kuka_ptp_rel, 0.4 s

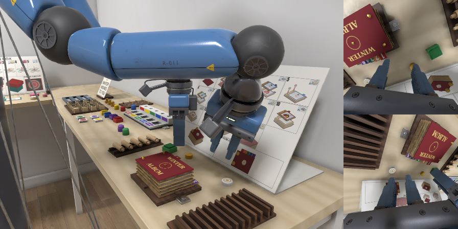R joints 12 36 55 28 -103 -73, 605 -227 113, -11 49 -86, -88 35 32, 24. L joints -34 27 69 0 -97 35, 510 -77 81, 0 0 -100, -1 100 0, 50. Torso joints 794. Base. Camera 532 -716 317, -6 96 -26, 100 6 -2

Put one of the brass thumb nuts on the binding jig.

R: PTP_REL {A1 0.05, A2 0.00, A3 -0.01, A4 0.01, A5 -0.01, A6 -0.05}
L: PTP_REL {A1 4.76, A2 -0.32, A3 -2.66, A4 -0.18, A5 3.14, A6 19.64}
L: GRIP(34.0)
